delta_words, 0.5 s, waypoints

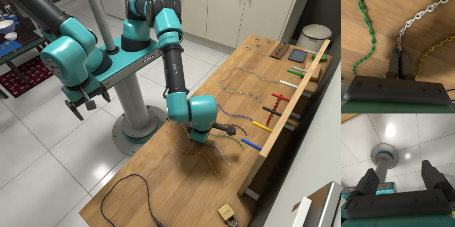R -302 469 429, 0 100 0, -72 0 -69, 94. L 59 660 389, 0 100 0, -40 0 -91, 6. Camera 1472, -7 78 63, 100 9 0

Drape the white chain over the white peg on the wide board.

R right 0 L up 54 near 1 cw 9 tipright 3 close 6
